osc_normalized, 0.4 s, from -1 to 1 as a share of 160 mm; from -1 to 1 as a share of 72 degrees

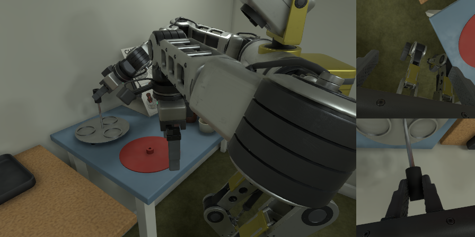R 588 -132 152, 76 -12 -64, 15 99 0, 21. L 310 210 171, 0 0 -100, 18 -98 0, 110. Base. Camera 276 634 463, 4 -89 -46, -100 -4 0

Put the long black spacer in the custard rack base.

[0.000, 0.000, -0.042, 0.000, 0.000, 0.000, 0.73, 0.000, 0.000, 0.000, 0.000, 0.000, 0.000, -1.00, 0.000, 0.000, 0.000]
